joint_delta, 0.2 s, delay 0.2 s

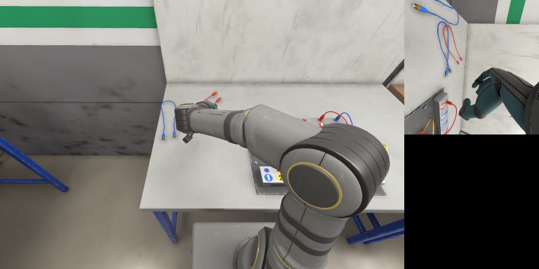R joints 19 9 57 116 -80 59 52, 484 99 196, 22 -70 -68, 97 25 6, 18, tips 14 18 91, 14 61 91, 5 37 63. Torso joints 524. Base. Head 0 50. Camera 18 161 652, 64 0 -77, 0 -100 0

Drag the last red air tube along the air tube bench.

R503496500502502495499501t500500500i500500500m500500500 B527543500 E500500
